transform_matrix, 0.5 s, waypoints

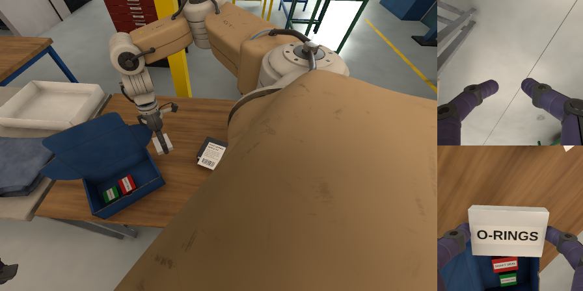R 373 -335 161, -8 10 -99, -77 62 12, 74, tips 0 -48 146, 0 43 147. L 438 136 216, 18 17 -97, -68 74 0, 24, tips 0 20 146, 0 -20 146. Base. Head -68 55. Camera 45 -69 673, 22 -53 -82, -92 -38 0
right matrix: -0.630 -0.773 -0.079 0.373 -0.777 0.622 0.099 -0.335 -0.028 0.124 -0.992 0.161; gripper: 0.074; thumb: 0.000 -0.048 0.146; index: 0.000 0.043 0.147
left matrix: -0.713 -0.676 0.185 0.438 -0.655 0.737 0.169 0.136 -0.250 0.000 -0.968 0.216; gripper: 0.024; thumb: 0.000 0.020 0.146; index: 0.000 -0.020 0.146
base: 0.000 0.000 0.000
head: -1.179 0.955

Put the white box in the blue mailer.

right matrix: -0.539 -0.843 -0.005 0.440 -0.843 0.539 0.005 -0.244 -0.002 0.007 -1.000 0.093; gripper: 0.060; thumb: 0.000 -0.039 0.145; index: 0.000 0.030 0.145
left matrix: -0.713 -0.676 0.184 0.438 -0.655 0.737 0.168 0.136 -0.249 -0.001 -0.968 0.216; gripper: 0.025
head: -1.177 0.955
